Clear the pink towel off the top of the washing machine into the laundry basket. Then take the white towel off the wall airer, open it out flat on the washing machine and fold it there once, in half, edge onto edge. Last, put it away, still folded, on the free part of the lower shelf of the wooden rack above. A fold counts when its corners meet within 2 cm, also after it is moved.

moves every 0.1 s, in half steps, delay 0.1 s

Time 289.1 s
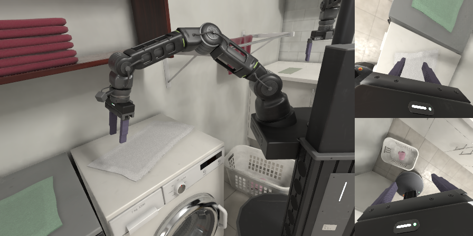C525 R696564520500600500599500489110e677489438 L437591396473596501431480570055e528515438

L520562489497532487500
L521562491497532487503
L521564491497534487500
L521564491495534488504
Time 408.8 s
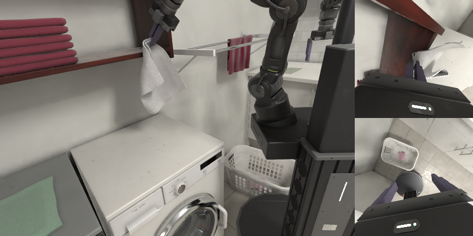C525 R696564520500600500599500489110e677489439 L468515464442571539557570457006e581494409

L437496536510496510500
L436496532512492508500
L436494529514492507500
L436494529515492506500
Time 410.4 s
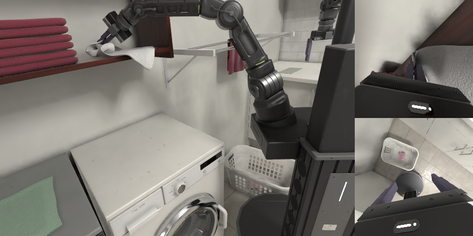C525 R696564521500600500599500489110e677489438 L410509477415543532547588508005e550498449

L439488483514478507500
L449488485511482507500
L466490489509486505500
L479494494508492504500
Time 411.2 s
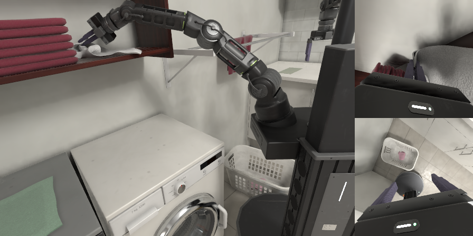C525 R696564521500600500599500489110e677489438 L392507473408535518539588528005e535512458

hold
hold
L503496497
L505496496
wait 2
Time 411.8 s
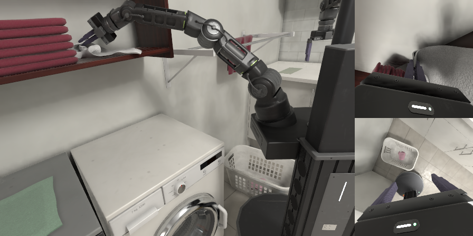C525 R696564521500600500599500489110e677489438 L393507472408535519539588528005e535512458

L503498497503498500500
hold
L503496497500500500525
hold
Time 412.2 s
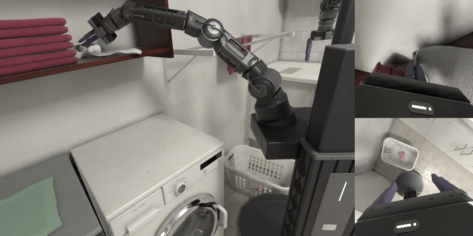C525 R696564521500600500599500489110e677489438 L393507472408535518539588529005e535512459

hold
L502498499
hold
hold
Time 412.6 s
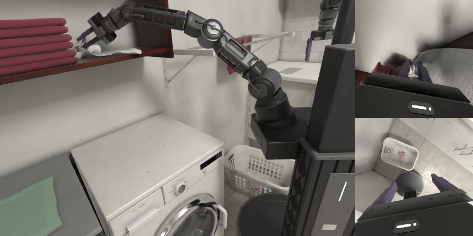C525 R696564521500600500599500489110e677489438 L393507472408535518539588528029e535512458

hold
hold
L500496497501500502500
L497494497501500504500
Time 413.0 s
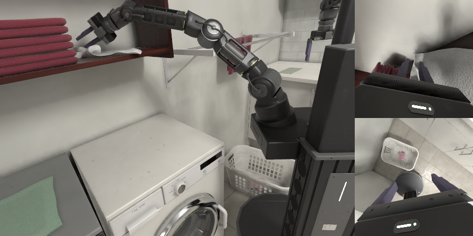C525 R696564521500600500599500489110e677489438 L393507472408535518539588529030e535512458

L493492498502500506503
L487486500502500509500
L486478499503500513505
L489466496502500519500
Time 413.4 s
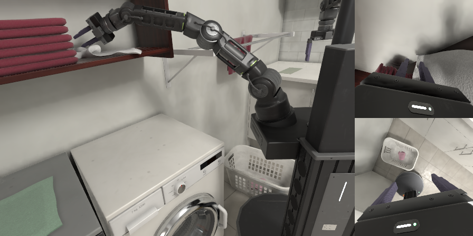C525 R696564521500600500599500489110e677489438 L390505473406529519534589529035e534513458

L499452496501500523500
L512442495499502524500
L529442494496506521505
L548454492492510512500
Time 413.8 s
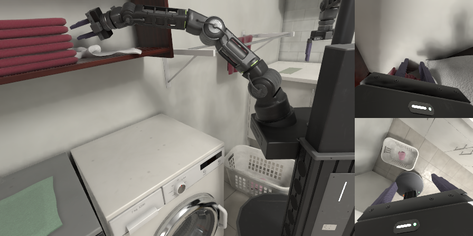C525 R696564521500600500599500489110e677489438 L390494472403513520519594529040e537509457

L568466491487516500504
L585478490482520491500
L594488488480524485504
L595494487480524482500
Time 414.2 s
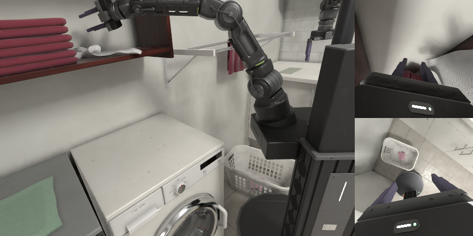C525 R696564521500600500599500489110e677489439 L406488470406517531523596516048e550498446

L594500485479524481504
L592504486478524482500
L590508491478524482505
L587514493478524482500
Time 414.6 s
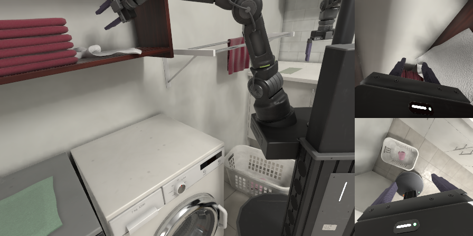C525 R696564520500600500599500489110e677489439 L428489468418536544537593492057e563492427

L585516493479524481504
L586518492479524481500
L582518493480522482503
L573516492482520484500
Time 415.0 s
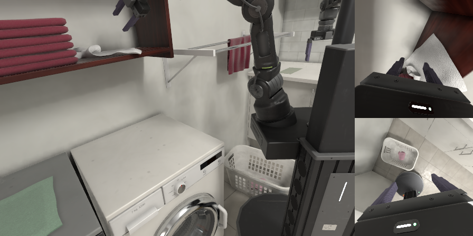C525 R696564521500600500599500489110e677489438 L444492467430551550543586473064e567492422

L557512494484516487500
L539508494490510490500
L523504497495506494500
hold
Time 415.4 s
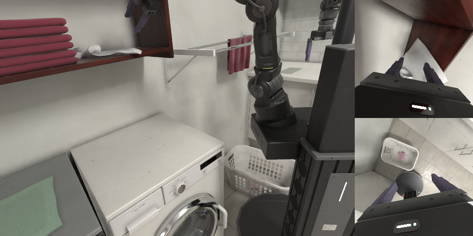C525 R696564521500600500599500489110e677489438 L455494466440561552546579461064e570492419

hold
L502500499
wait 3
L503500500
hold
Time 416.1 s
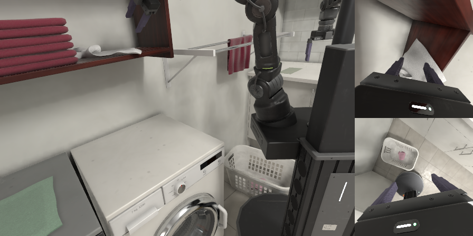C525 R696564521500600500599500489110e677489438 L456495466441561552547579460064e570492419

hold
hold
L495502504
L488508507
L477516513497502500500
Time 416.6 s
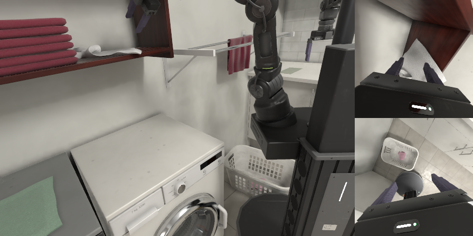C525 R696564520500600500599500489110e677489438 L455495466441561552547579460064e569492420

L467524519497504500500
L455530527499504498500
L450536528499502498500
L455536527497502500500
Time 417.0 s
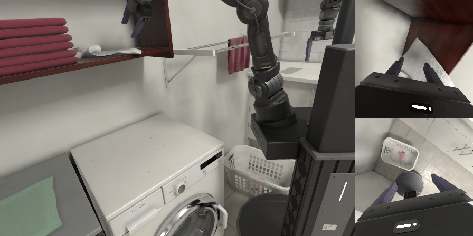C525 R696564520500600500599500489110e677489438 L447500471443563553547578458064e562493425

L462532520497502500500
L473524514
L482518510
L491512505
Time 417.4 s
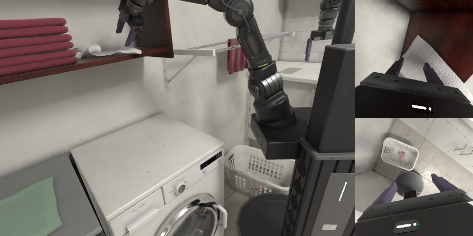C525 R696564521500600500599500489110e677489438 L438509476444564552547577456064e555495436

L497506503
hold
hold
hold
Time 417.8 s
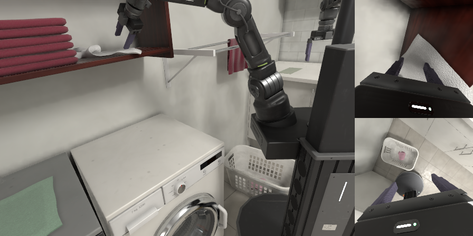C525 R696564521500600500599500489110e677489438 L437510477444564552547577456064e555495437

L503500497
L503504497
L503506497
L503504497
L502504499
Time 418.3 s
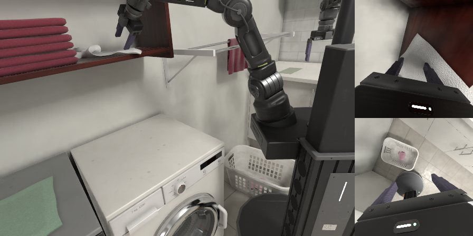C525 R696564521500600500599500489110e677489438 L437512477444564552547577456064e555495436

L502508499
L503508497
L502498499
hold
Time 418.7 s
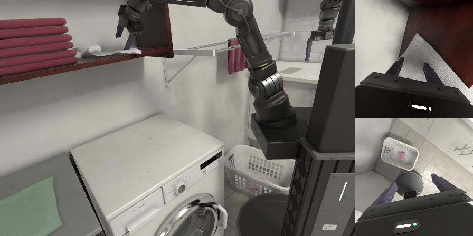C525 R696564521500600500599500489110e677489438 L437512477444564552546577456063e555495434

hold
hold
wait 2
L504502502
L507502505
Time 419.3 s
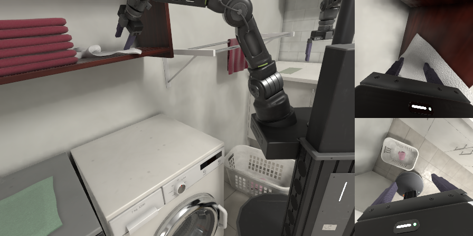C525 R696564521500600500599500489110e677489438 L437512477444564552547577456064e555495435

L509502511
L511502517
L511500517
L510500515
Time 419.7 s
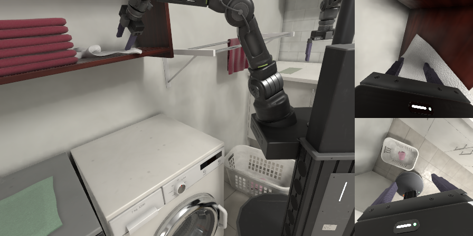C525 R696564520500600500599500489110e677489438 L438512479443564552546577456064e556494433

L508502509
hold
L504500502
hold
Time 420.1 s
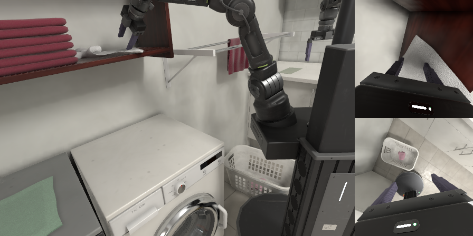C525 R696564520500600500599500489110e677489438 L439512480443564552546577456064e557494432

hold
hold
L507502512
L512502521
L517502530
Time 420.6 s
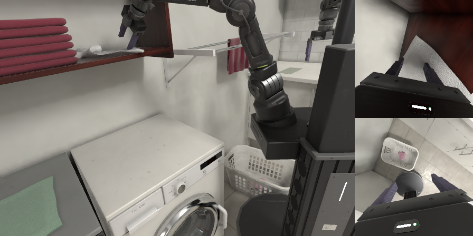C525 R696564520500600500599500489110e677489438 L440512482443564552546577456064e557494432

L522502539
L524502542
L524502542
L519502536
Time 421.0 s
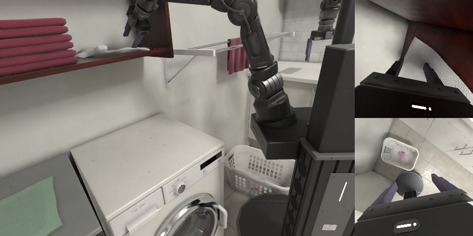C525 R696564520500600500599500489110e677489438 L443512490443564552546577456064e559494431

L514502527
hold
hold
L504502502
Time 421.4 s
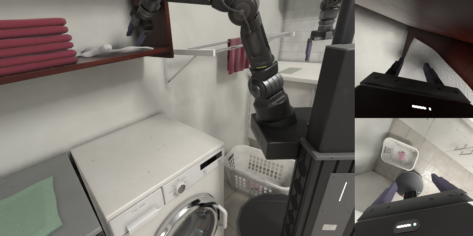C525 R696564520500600500599500489110e677489438 L445512494443564552546577456064e560493431

hold
hold
L503494500
L502484496502498499500
L496476480502494499500
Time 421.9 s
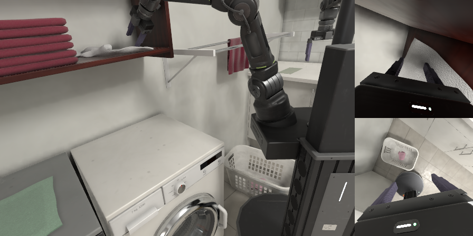C525 R696564521500600500599500489110e677489438 L445511494444564552547577456064e560493431

L491472461502488499500
L483474441501480502500
L478480425501474502500
L473484416501470502500
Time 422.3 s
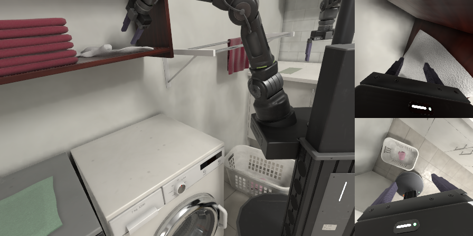C525 R696564521500600500599500489110e677489438 L441506482437564544553577464064e560493430

L473488413503470503500
L477492421503472503500
L481492433500476503500
L486494452498482501500
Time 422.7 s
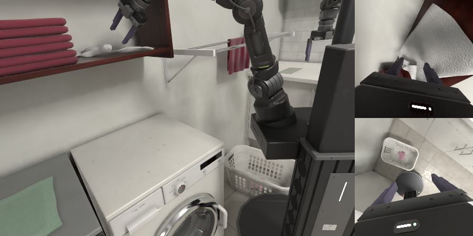C525 R696564520500600500599500489110e677489438 L436504466428562532557578476064e562493428

L492496471500490500500
L497498487
hold
hold
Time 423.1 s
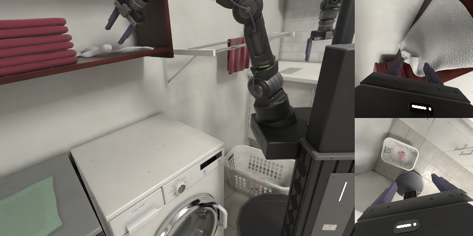C525 R696564521500600500599500489110e677489438 L434504461426562527559578479064e562493429

L496502495498496501500
L487508490500492503500
L476516483501488502500
L468522480500484500500
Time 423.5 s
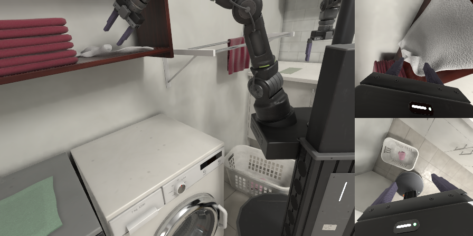C525 R696564521500600500599500489110e677489438 L432505459425561524559579482064e562493430

L467522485498484501500
L470518491498488501500
L473512496500492500500
L476506502
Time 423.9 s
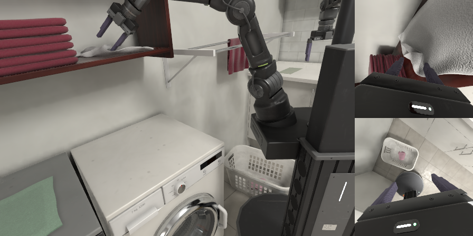C525 R696564521500600500599500489110e677489438 L424510457423562516560579487064e558494435

L476502502
L474498503
L474498503
L474498503
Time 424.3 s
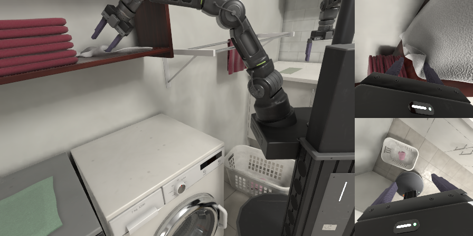C525 R696564521500600500599500489110e677489438 L418511458423562515561579488064e551497443

L474492500500498503500
L477490501
L483484498501502502500
L487480497
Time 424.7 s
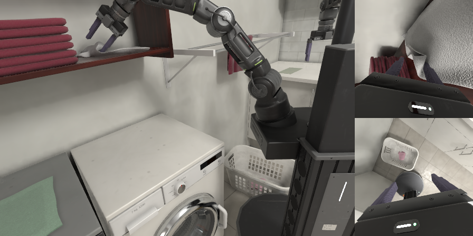C525 R696564521500600500599500489110e677489438 L413510458422561515560579488064e544502449

L493482495500502500500
L497488497500502500500
L502492499
hold
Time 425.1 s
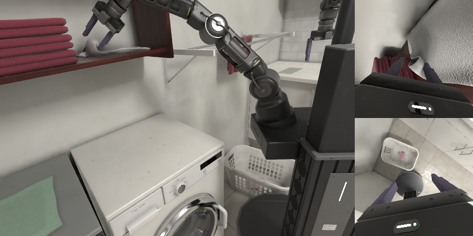C525 R696564521500600500599500489110e677489438 L411507458423561516560579487064e537508449

hold
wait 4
L503498497
hold
hold
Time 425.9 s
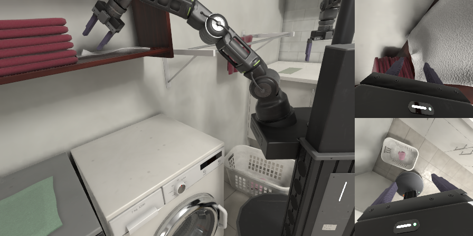C525 R696564521500600500599500489110e677489438 L411507458423561516560579487064e537508449

L498500494500500503500
L494502489502500506500
L490502485503500510500
L487504485502498512500
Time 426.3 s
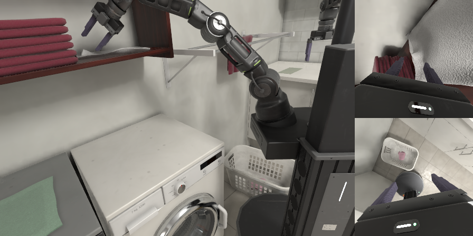C525 R696564521500600500599500489110e677489438 L409507456420558517556582488064e540505449

L489506486502498509500
L494504489502500506500
L498500494501500504500
hold
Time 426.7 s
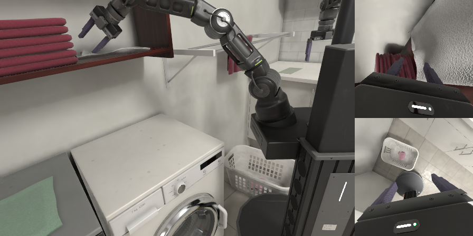C525 R696564521500600500599500489110e677489438 L407509454417554517553584489064e542503448

hold
L503498497
L503500497
L503502497
L502504499
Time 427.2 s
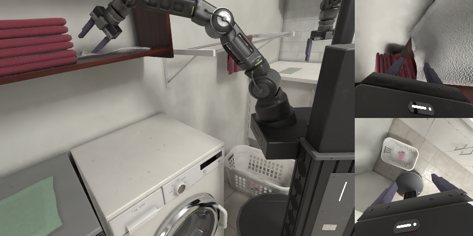C525 R696564521500600500599500489110e677489438 L407509454417553517552585489064e542503448

L502504499
L502506499
L503506497
L504506499
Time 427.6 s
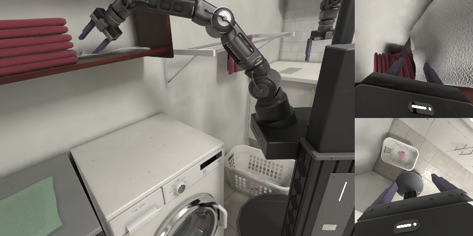C525 R696564521500600500599500489110e677489438 L407511454417553517552585489064e543503448

L504506499
L502508499
L502512499
L502498499500500500500
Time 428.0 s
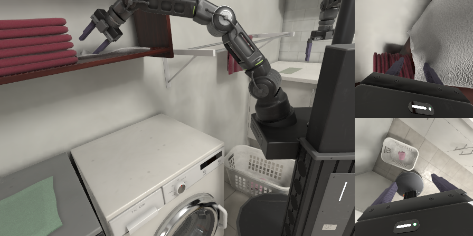C525 R696564521500600500599500489110e677489438 L407511454417552517551585490064e544502448

hold
hold
hold
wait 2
L505502496
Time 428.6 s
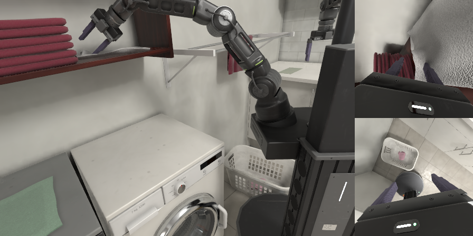C525 R696564521500600500599500489110e677489438 L407511454417552517551585490064e544502448

L509502492
L519502485
L526500478
L529502476
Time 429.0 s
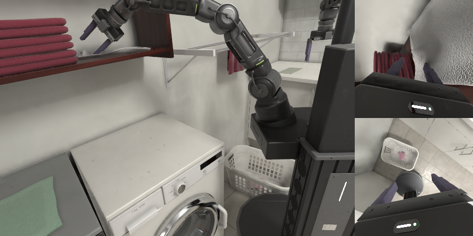C525 R696564521500600500599500489110e677489438 L409511452416552517551585490064e546500446

L526502478
L518498488
L509492495
L501476502
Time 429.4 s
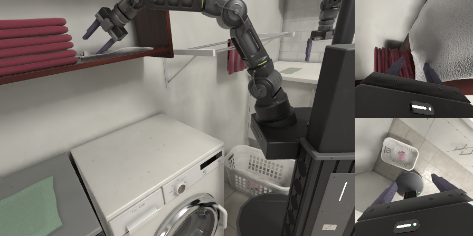C525 R696564521500600500599500489110e677489439 L413511449416552517551585490064e552496442

L499460506
L499458511
L499466511
L499480508500500500500
